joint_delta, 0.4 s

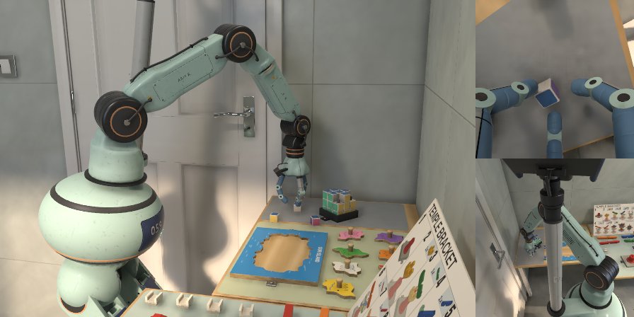R joints -41 48 90 -10 35 -72, 382 374 758, -1 1 -100, -51 86 1, 42, tips 0 -30 146, 25 15 147, -25 14 147. Torso joints 245. Base. Camera 577 -1148 1277, -24 94 -24, 97 24 -2

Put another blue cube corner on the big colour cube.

R501510498498492502485t500507500i492495500m507496500 B500500500
